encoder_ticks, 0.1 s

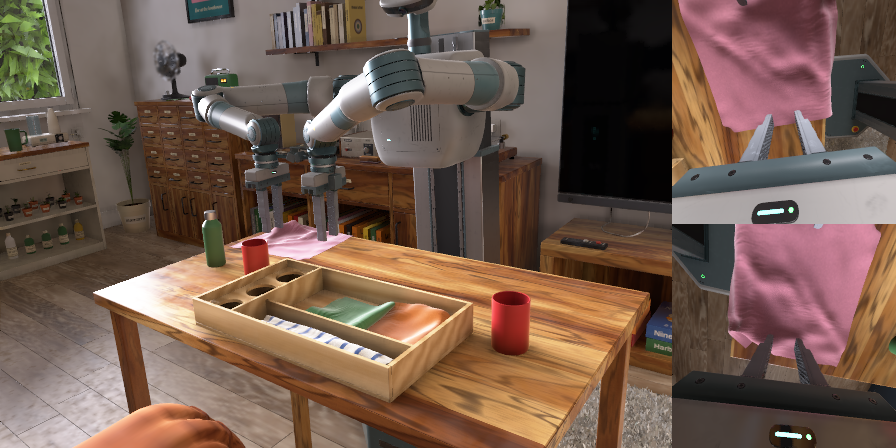R joints 95 59 -110 139 -100 80 -13, 408 -306 31, 0 0 -100, 100 7 0, 40. L joints 98 1 -109 118 87 -68 31, 390 -121 31, 0 0 -100, -100 -8 0, 40. Torso joints 604. Base. Camera 1425 802 460, -73 -63 -28, -64 77 -6
3131,2717,802,3627,907,2955,1895,40,3158,2055,811,3386,3040,1272,2398,40,604,0,0,2048

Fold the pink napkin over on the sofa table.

3113,2713,795,3623,884,2947,1900,40,3146,2049,799,3382,3020,1277,2405,40,604,0,0,2048
